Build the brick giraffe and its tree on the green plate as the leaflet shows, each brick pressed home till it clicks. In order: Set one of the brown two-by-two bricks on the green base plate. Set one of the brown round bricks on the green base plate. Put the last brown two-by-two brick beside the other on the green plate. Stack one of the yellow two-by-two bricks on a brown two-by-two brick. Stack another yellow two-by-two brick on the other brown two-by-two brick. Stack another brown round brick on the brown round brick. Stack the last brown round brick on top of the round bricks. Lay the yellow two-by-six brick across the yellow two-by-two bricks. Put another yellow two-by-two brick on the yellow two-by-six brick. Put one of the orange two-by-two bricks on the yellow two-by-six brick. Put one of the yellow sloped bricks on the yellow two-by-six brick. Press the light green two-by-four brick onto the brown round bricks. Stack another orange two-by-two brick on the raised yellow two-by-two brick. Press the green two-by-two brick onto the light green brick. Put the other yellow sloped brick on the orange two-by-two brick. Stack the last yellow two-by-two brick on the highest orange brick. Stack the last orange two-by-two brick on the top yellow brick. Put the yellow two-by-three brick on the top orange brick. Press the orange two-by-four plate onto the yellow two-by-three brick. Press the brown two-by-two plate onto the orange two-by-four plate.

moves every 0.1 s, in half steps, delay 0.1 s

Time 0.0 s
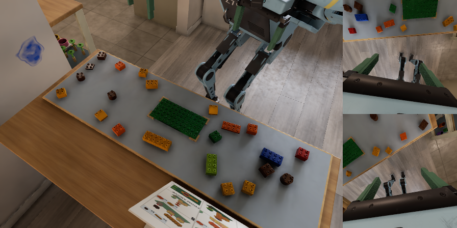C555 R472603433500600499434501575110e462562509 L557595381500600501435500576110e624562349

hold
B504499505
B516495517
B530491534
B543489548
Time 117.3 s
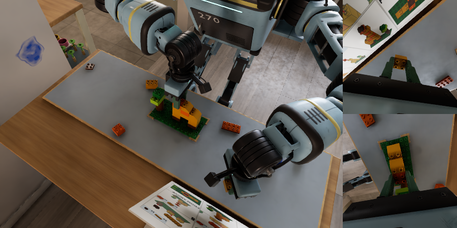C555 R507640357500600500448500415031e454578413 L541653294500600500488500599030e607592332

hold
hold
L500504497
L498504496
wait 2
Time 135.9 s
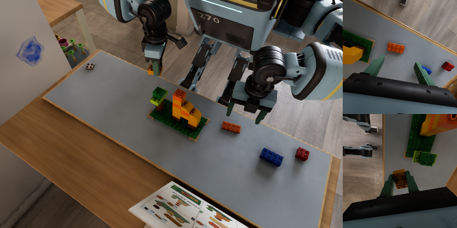C555 R489632387500600500479500402031e431573437 L557643345500600500594500466080e634589337

R547452429500518500500e559468443
R549458426500518500500e562472445
R550464425499518502500e565478448
R547474429499518502500
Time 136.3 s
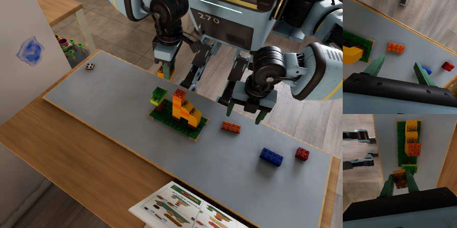C555 R500621371500600501466501406031e444567424 L557643345500600500594499466080e634590337

R543482437497518500500
R535494446498518499500
R526506459500516500500
R514514478499512502500
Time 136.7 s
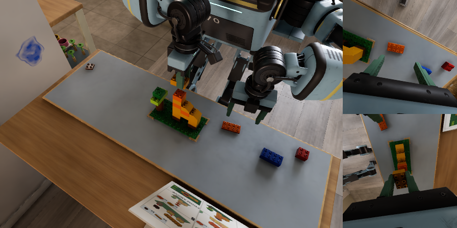C555 R509616357500600500453501412031e458566414 L557643345500600500594500466080e634590337

R504518493
R500512500
hold
hold
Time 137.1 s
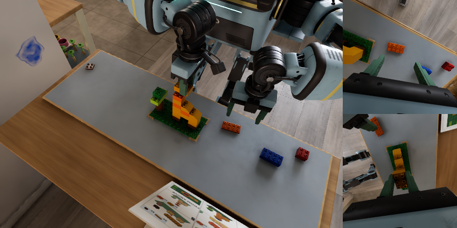C555 R511620354500600500448500415031e460567412 L557643345500600500594500466080e634590337

hold
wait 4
R489510509498500509500
R477520518496500517500e492486509
R483518514496500517500
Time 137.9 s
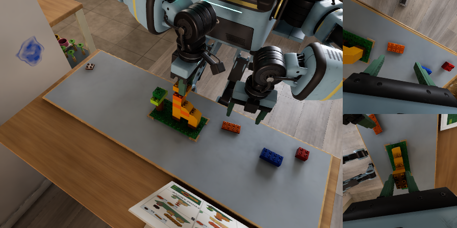C555 R510621356495600499448496415031e460567412 L557643344500600500594500466080e634590337

R492512506497500513500
R497510500
R497508500500500503500
R494504500
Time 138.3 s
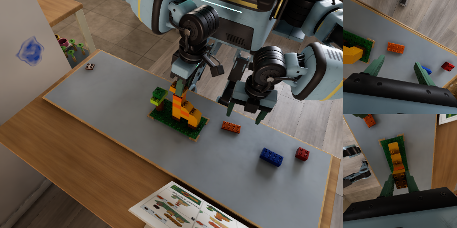C555 R508624357487599497449491415031e460565413 L557643344500600500594500466080e634590337

R493502499
R496504499501500493500
R497508500503500487500
R498516499504500483500
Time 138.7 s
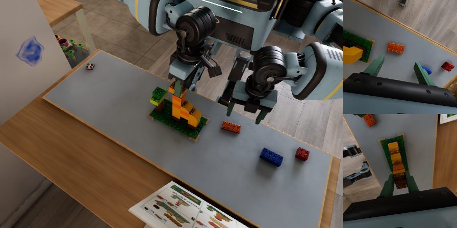C555 R507624357491600498448493415031e459566413 L557643345500600500594500466080e634590337

R500524500504500483500
R500524500
hold
hold
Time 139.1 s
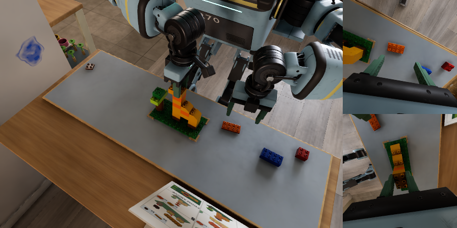C555 R507625357500600499448500415031e455570414 L557642345500600500594500466080e634589337

R500510500
R500502500500500500510
R500500500
hold
hold
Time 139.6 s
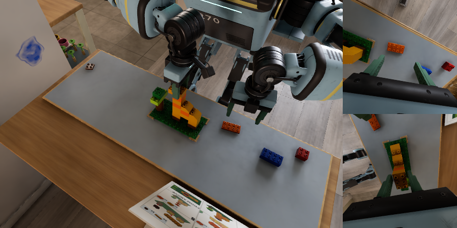C555 R507626357500600500448500415041e455570414 L557643344500600500594500466080e634590337

R500496500 L500502500
R500484500500502500500 L495508503
R495470503500506500508e499480507 L488516508
R476468516500514500500e483474520 L484528510
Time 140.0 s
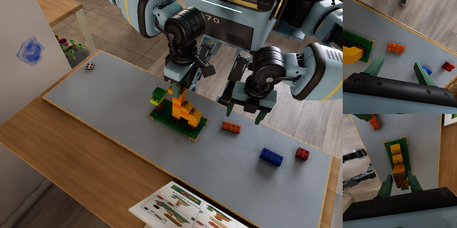C555 R507624357500600500447500415041e455569414 L557643345500600500594500466080e633590337

R456474531500522500500 L484536510
R437486546500524500500 L485538508
R423500558501524498500 L490536505
R414512561501526498500e429500571 L497528503
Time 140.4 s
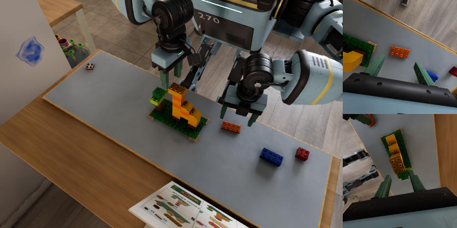C555 R498618363500600499436499423049e447565422 L553650347500600500594500466080e629593336

R413518563502526501500 L499518502
R415520564502524501500 L500508500
R413526563502524501500
R413528563500526500500e449518585 L500500500
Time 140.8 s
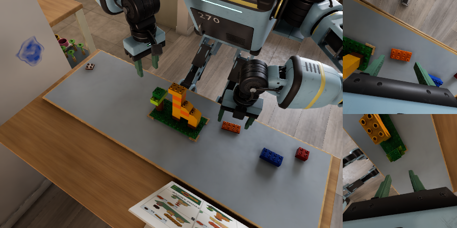C555 R479622377500600499422500437049e432567439 L553655347500600500594500466080e629595336

R416530562500526500500e456518586
R416530562503524500500e463520584
R414532561503524500500e468522588
R416534560500526500500
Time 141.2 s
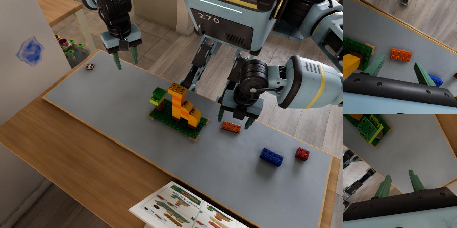C555 R459628391500600500411500454049e421571458 L553655347500600500594500466080e629595336

R417534561500526500500
R417534561502524501500
R417536561502524501500
R417538561500526500500e498524580
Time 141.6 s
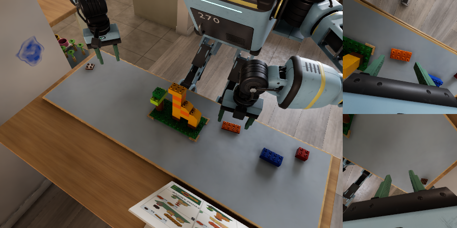C555 R440636404500600500404500472049e416578477 L553655347500600500594500466080e629595336

R418540559500526500500e502520575
R422538555502524501500
R428538551502526501500
R443536543499526502500
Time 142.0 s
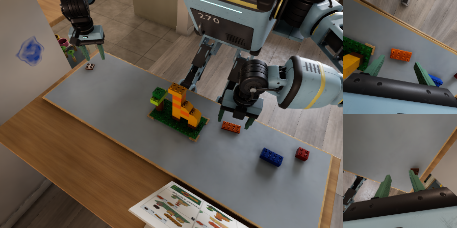C555 R422645417501600500400501491049e416584494 L553655347500600500594500466080e629595336

R457532532499524502500
R473526519502518501500
R487522510502512501500
R496512502
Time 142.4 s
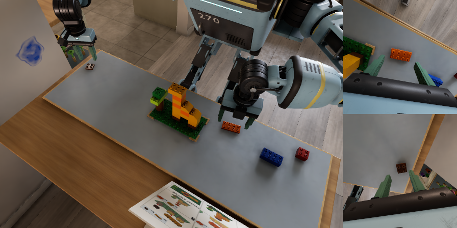C555 R412652424500600500400500509049e417587501 L553655347500600500594500466080e629595336

hold
hold
R500500500
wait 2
R498510496 L502512504
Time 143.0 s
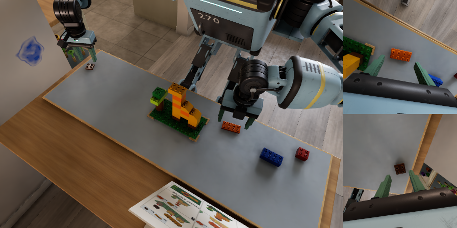C555 R411653425500600500401500511049e417588501 L553655347500600500594500466080e629595336

R495524490 L505524507
R496532492 L506532505
R497536497 L505536504
R498530499 L500530503
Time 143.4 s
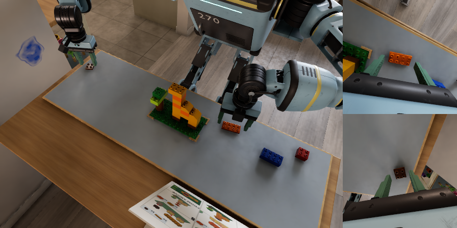C555 R411659423500600500401500511049e417588499 L554660348500600500594500466080e629598336

R500520500 L500520500e500504500
R500510500 L500510500e500498500
Le500498500
hold
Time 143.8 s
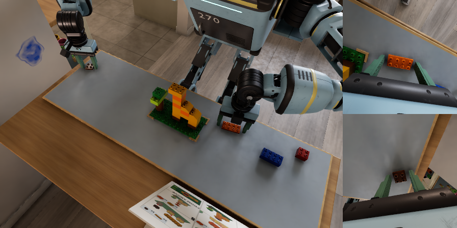C555 R410663423500600500401500511049e417589498 L554664349500600500594500466080e629599336

R500502500500500500460 L500502500500500500460
R500502500500500500460 L500502500500500500460
R500502500500500500460 L500502500500500500460
R500502500500500500469 L500502500500500500460
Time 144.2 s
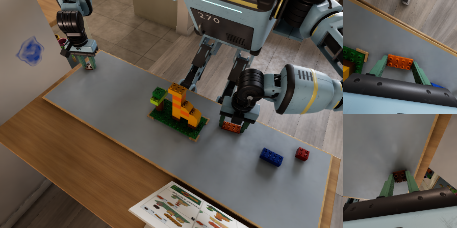C555 R410662423500600500401500511031e417589498 L554664349500600500594500466063e629599336

L500502500500500500490
L500502500500500500490
L500502500500500500490
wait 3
R500500500 L500500500
R500490500 L500490500
R500474500 L500476500
R500460500 L500460500
